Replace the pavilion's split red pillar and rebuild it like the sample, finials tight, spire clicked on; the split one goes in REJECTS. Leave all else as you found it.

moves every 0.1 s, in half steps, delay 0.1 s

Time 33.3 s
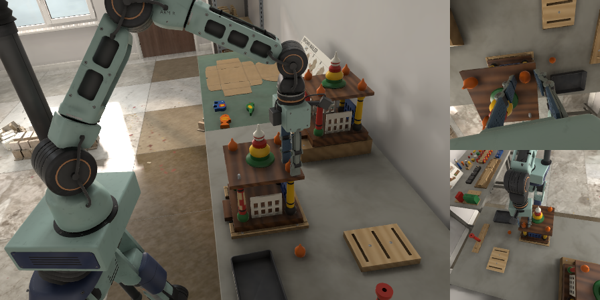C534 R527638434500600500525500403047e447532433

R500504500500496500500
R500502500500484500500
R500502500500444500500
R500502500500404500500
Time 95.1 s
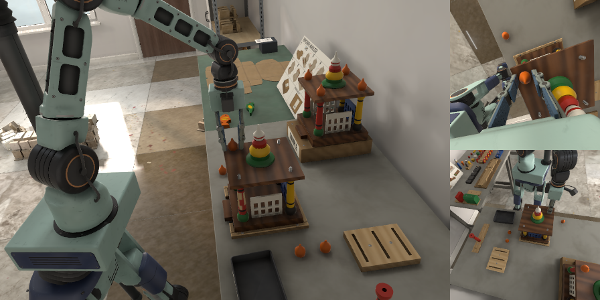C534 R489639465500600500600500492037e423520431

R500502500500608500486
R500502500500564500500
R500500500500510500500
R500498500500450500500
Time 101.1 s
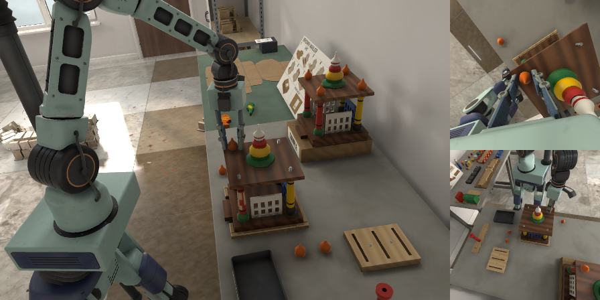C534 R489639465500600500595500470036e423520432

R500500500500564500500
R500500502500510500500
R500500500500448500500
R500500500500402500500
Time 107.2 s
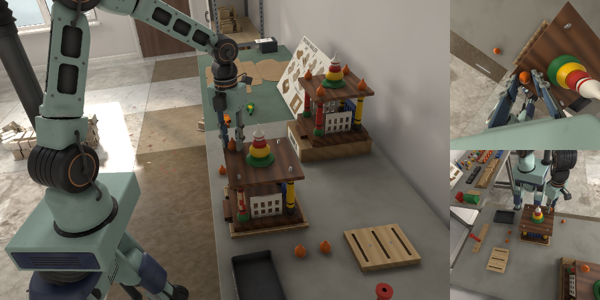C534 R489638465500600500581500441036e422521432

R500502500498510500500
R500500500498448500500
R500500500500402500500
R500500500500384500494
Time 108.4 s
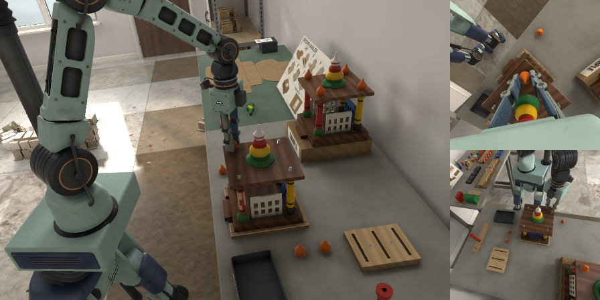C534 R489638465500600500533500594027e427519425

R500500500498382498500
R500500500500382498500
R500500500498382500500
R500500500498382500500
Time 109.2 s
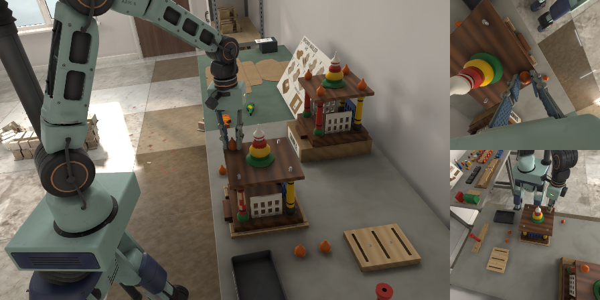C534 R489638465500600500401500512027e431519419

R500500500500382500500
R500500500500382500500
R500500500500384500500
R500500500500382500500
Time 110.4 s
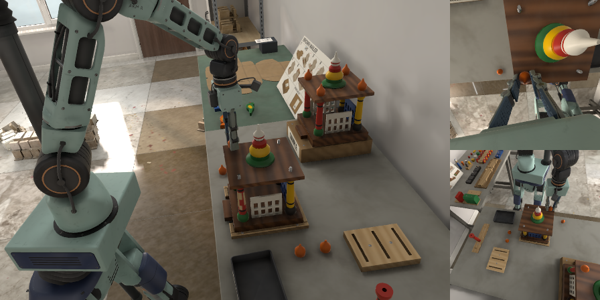C534 R489637465501600500529500404027e436519412

R500488500
R498476500500502500500
R495466509500508500500
R491462524500516500500
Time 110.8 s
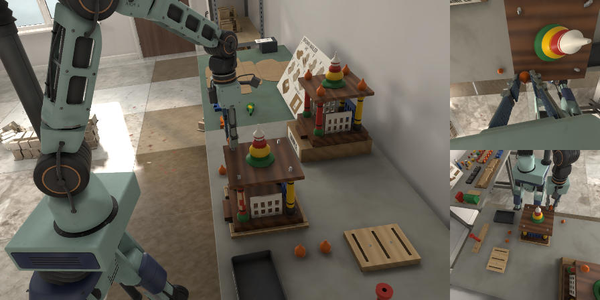C534 R488634465501600500528500404027e435519411

R482476559500526500500
R471492591500534500500
R466502610500538500500
R462504613500540500500
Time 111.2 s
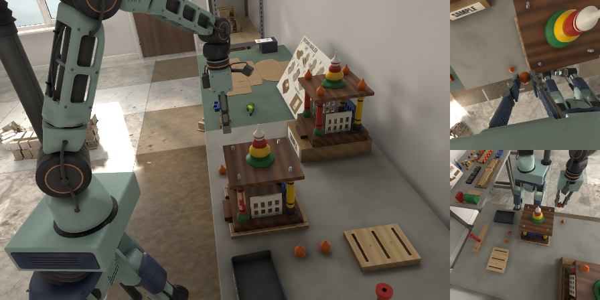C534 R484629480501600499507499400027e435520416

R464512610502544500500
R467528606502548500500
R471554591502550500500
R477578576502552500500
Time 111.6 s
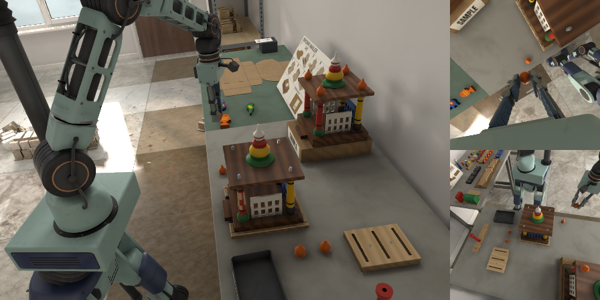C534 R476634503500600499473499404027e439526430

R485596551504550499500
R492610529504548499500e508540555
R498616510504544499500
R502616502502540498500
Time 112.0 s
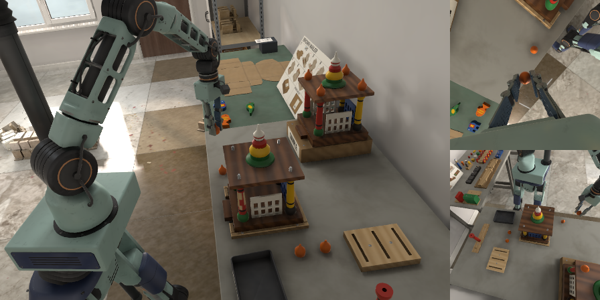C534 R473655513500600499440499420027e442536445

R502614498502540498500
R502606498502536500500
R502580498502526500500
R502554498500516500500
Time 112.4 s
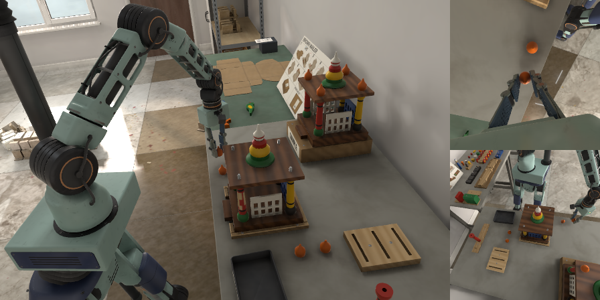C534 R473679513500600499420499439027e445547455

R500534500500508498500
R500522500
R500512498
hold
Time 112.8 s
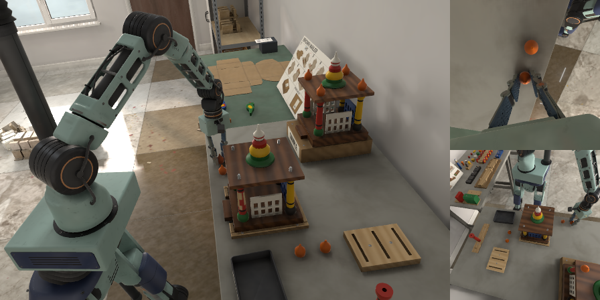C534 R473686513501600500417500444027e446552458

hold
R500500500
hold
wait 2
R500502500500500500510
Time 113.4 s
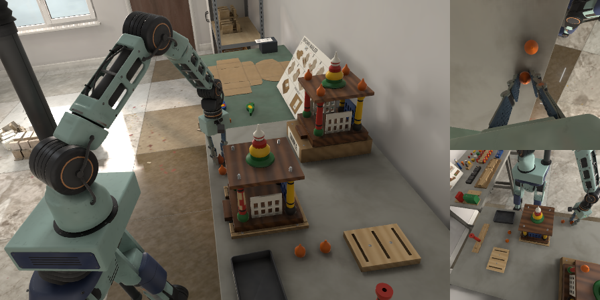C534 R473686513501600499417500444027e446552458

R500502500500500500509
hold
hold
R502494500
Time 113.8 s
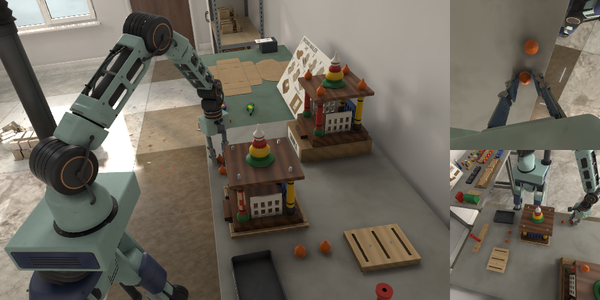C534 R473686513501600499417500444036e446552458

R502480498500502500500
R500458498500506500540
R500426498500516500540
R500396500500524500540
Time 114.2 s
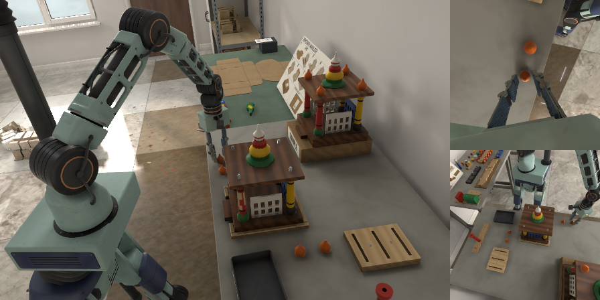C534 R473679513501600499415500447040e445549457

R498382500500528502537
R498378500500528502500
R500376500500530500500
R500374500500530500500
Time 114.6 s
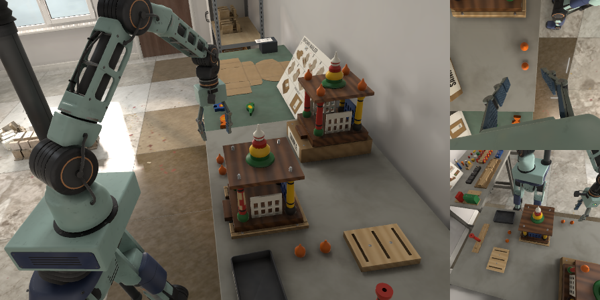C534 R473653513501600500406501466082e439537449

R501376496498530502500
R506380487498532502500
R514384472500536500500
R525392452500538500500
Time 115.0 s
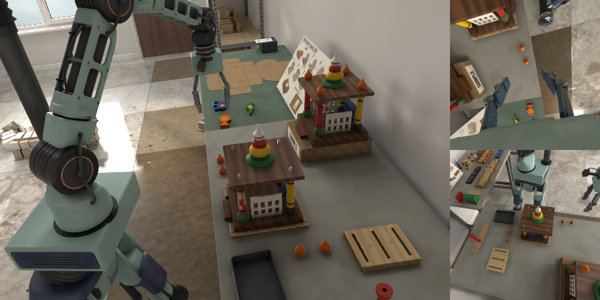C534 R474627511501600500401501489082e432528440

R536408430498540502500
R548430414498540502500
R554456403500536500500
R559474394500534500500
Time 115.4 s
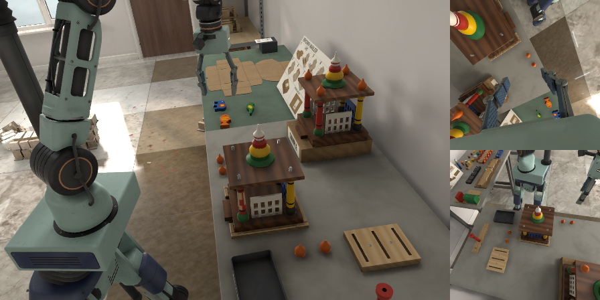C534 R483608495501600500402500519082e428521429

R561488392498532500500
R561496392498530500500
R559500392498530500500e498492474
R559500390498530500500e503496479
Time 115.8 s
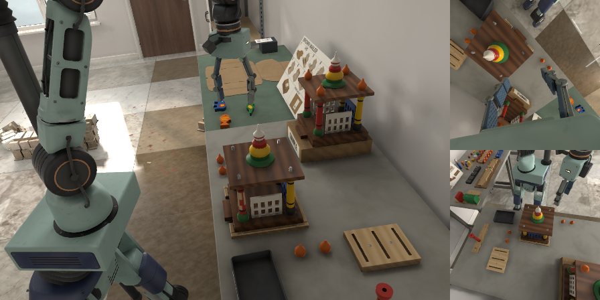C534 R496606472501600500409500542082e427517420

R557502395500528500500
R550506412500524500500
R528518445498518500500
R511524478498512500500
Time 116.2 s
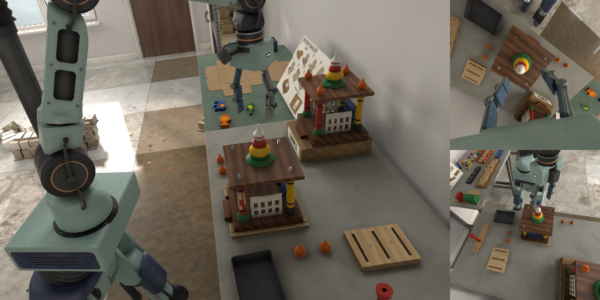C534 R507607451500600501419500559082e428517415

R503516495498506498500
R502504500
hold
hold
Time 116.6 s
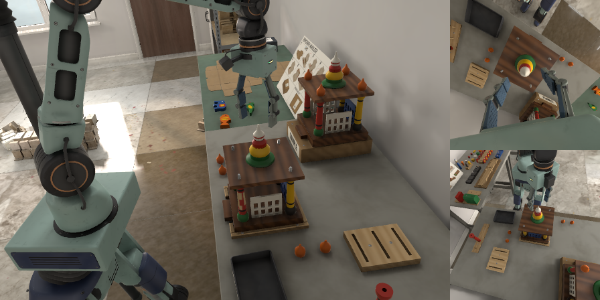C534 R508609449500600500422501562082e429517415

hold
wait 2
R500516500
R500536500
R502562500
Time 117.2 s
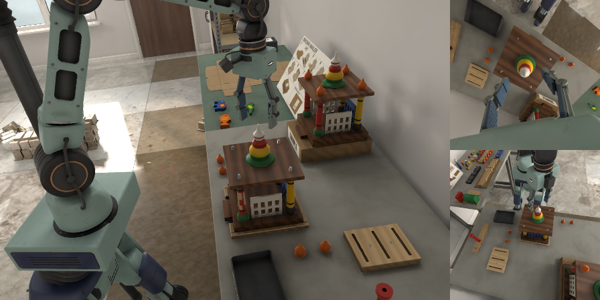C534 R508612449501600500421501562082e430517415

R502582500
R502584500
R500576500
R500556500502500500500
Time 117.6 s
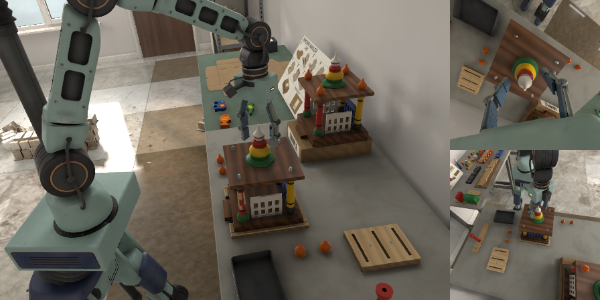C534 R508629449500600499421500562082e434520418

R500534502502500500468
R500516500
R500508500
hold
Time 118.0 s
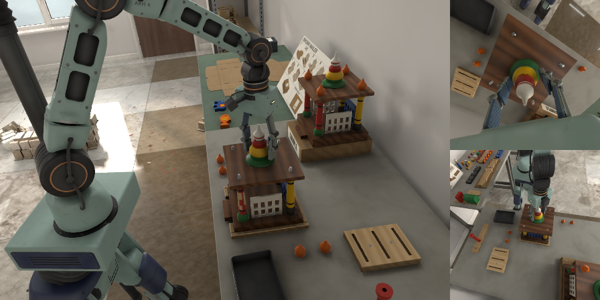C534 R508636449500600500421500562063e437521419

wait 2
R500498500
R500494500500500500490
R500488500
R500480500
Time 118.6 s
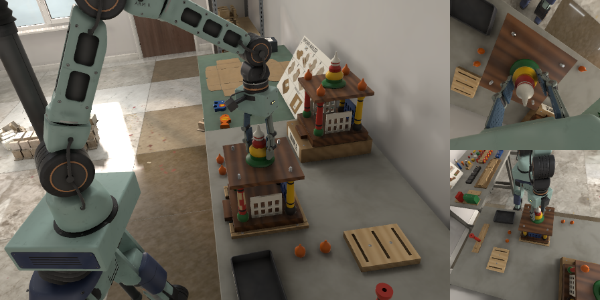C534 R508636449500600500421500562056e437521419

R500474500
R500468500
R500470500
R500478500
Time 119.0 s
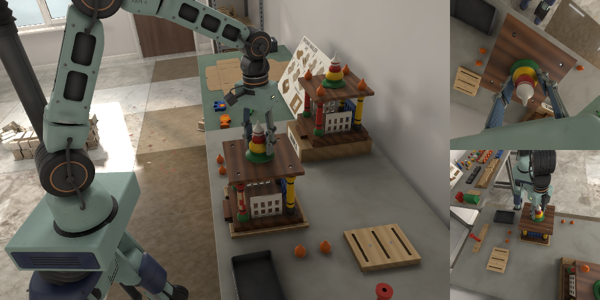C534 R508631449500600500421500562056e436520418

R500488500
hold
hold
R499484506
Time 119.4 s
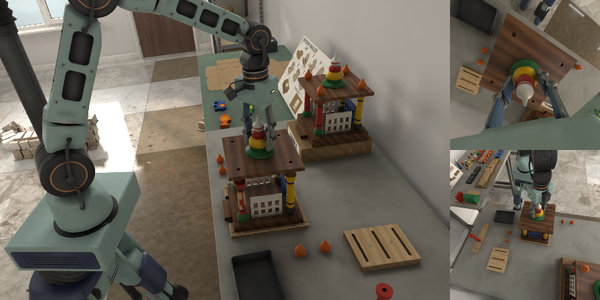C534 R508628449500600500421500562056e435520418

R501472518
R502476552
R504490582
R504496598e519524550
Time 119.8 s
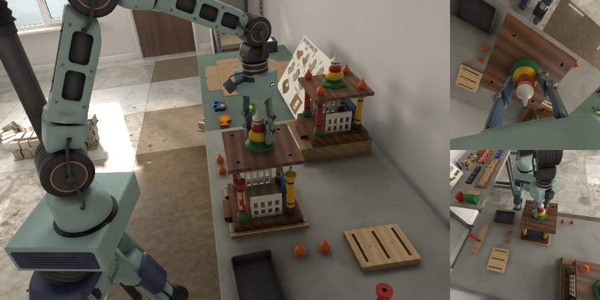C534 R508624455500600500422500562056e435520419

R505496600e520528554
R505496602
R505498602
R505504600
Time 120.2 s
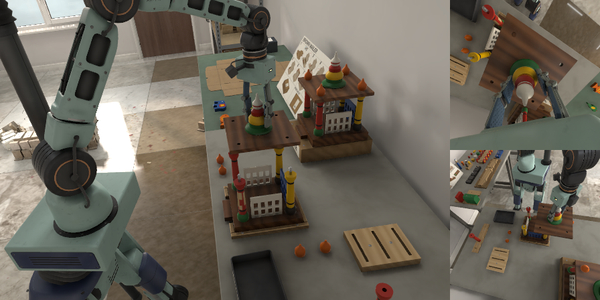C534 R510624477500600500422500562056e440527431

R506510598
R506526594
R505546586
R504566568
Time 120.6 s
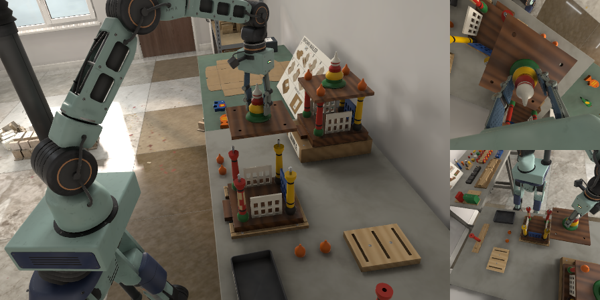C534 R511628498500600499422500562056e446537443

R503580548
R502590526
R500596512
R501598504
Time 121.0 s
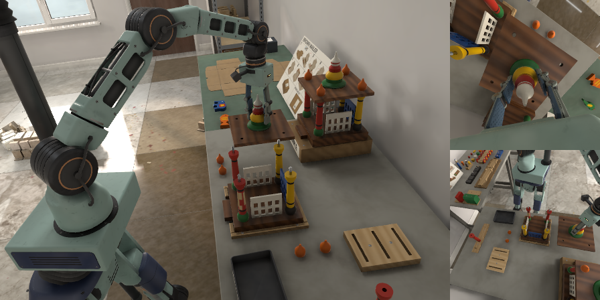C534 R511645510500600500422500562056e451549452

R502598500
R502594498
R500586498e511540521
R500562498
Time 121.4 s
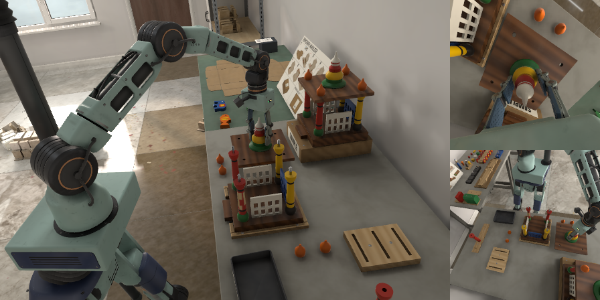C534 R512667510500600500422500562056e455558456

R500538500
R500522498
R500516500
R500506500
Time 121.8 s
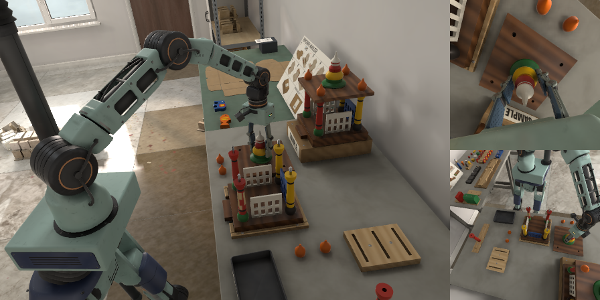C534 R511678510500600500422500562056e456563458

hold
hold
R498504498500500500512
hold
hold
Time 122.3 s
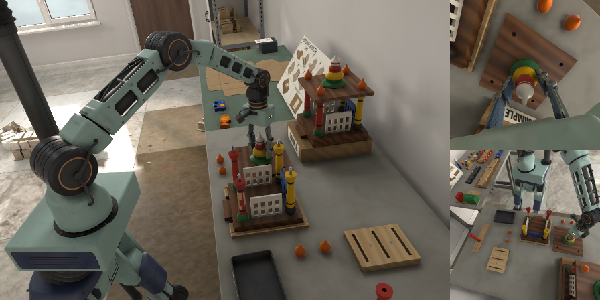C534 R512679510500600501422500562056e456564458

hold
R500490500
R500474500
R500450500
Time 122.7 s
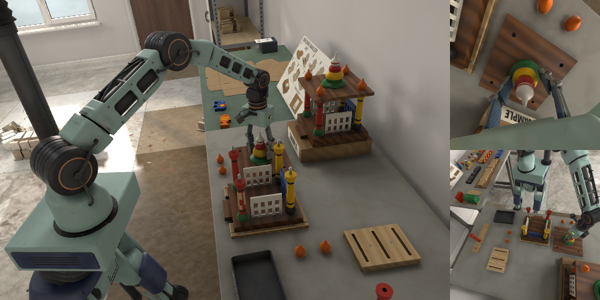C534 R511679510500600500422500562068e456563458

R500424500
R500404498494500503500
R500392498489498508500
R499386494482496513487
